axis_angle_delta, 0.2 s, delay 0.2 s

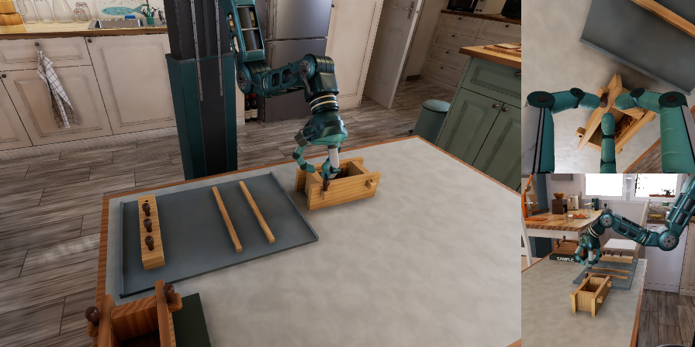R 541 -67 123, 8 -2 -100, -91 40 -8, 23, tips 0 -21 135, 17 10 136, -16 9 136. Base. Camera 899 -566 534, -62 53 -57, 64 77 2

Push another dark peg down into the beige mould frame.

position: -4.1 -8.8 0.9; rotation: -0.23 -0.83 -0.51 18.1; gripper: 3.4; thumb: 0.0 -0.4 0.0; index: 0.5 0.3 0.0; middle: -0.5 0.3 0.0
base: 0.0 0.0 0.0
